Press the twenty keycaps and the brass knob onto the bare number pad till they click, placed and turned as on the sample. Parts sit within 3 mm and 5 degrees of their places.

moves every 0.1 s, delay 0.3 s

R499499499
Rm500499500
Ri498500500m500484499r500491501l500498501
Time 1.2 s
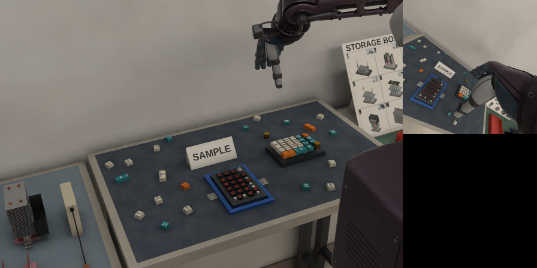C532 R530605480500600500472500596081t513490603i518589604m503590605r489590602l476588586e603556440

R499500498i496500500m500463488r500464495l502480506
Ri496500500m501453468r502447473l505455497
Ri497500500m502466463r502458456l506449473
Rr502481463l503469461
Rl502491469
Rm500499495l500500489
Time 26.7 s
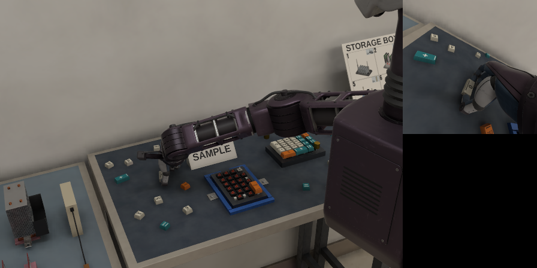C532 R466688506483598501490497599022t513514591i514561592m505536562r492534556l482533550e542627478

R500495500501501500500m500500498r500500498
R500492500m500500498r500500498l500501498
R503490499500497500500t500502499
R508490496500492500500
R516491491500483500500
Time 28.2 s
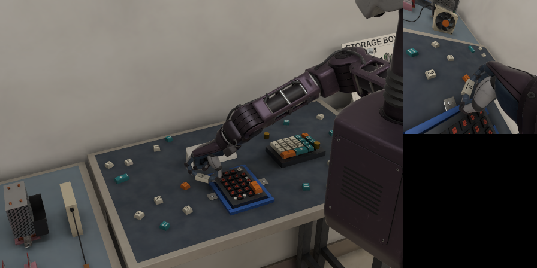C532 R495679490490599486408496538020t513516591i514560592m505536557r492534551l482534546e580615504

R524500485500472499500e512496502
R522500485500474500500
R519503487499478500500
R511506492499487500500
R504506496500494500500
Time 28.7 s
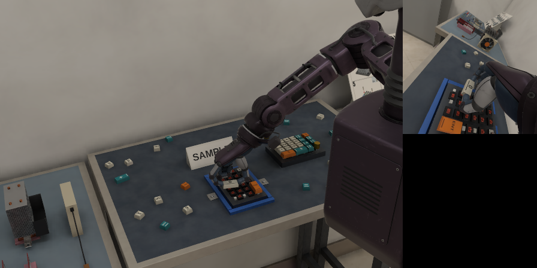C532 R510677480501599483402497480020t513516591i514560592m505536557r492534551l482534546e588601506

R500504498
hold
hold
hold
hold
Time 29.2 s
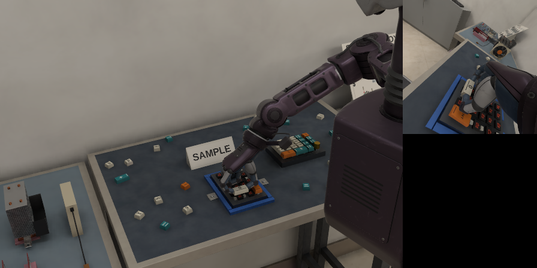C532 R515680478503598483407496464020t513516591i514560592m505536557r492534551l482534546e593608507

R500500498500498500500
R499501497500496500500
R499503498
R500503499
R500502499
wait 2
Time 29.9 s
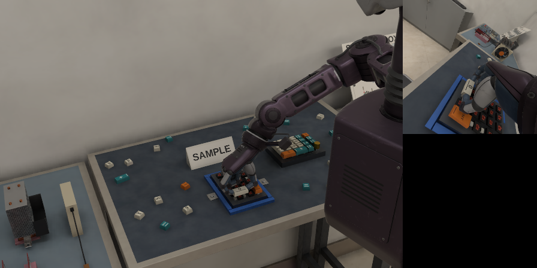C532 R515680477504598483408496460020t513516591i514560592m505536557r492534551l482534546e592610506

hold
R500500499t500501499i500498499
Rt501500500i500499500
Rt500498500i500502500
Rt499496500i500503500
R499493499
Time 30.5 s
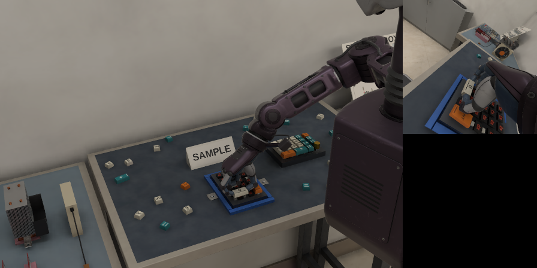C532 R515681477503598483408496460020t513516591i514561592m505536557r492534551l482534546e592610506

R501487500501500498500t500499500i500503500m500500501r500500501l500500501
R508489504503499493500t500501500m500500503r500500502l500499502
R516495507505498488500m500500504r500499502e497481501
R516499507505498488500t500501500r500500502l500499502
R511499505504499491500m500500502r500500502
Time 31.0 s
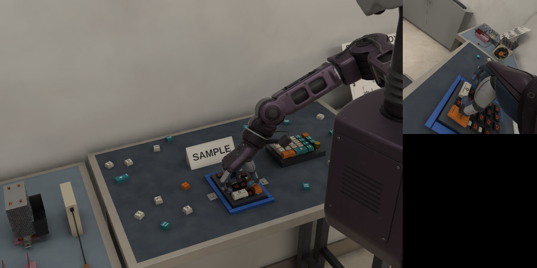C532 R515678478505599484408498460026t513512591i514564592m505536558r492534551l482534546e592608507

Rl500500501
Rm500500501r500500502l501500501
Rl501500501
R500500499
Rl500500501
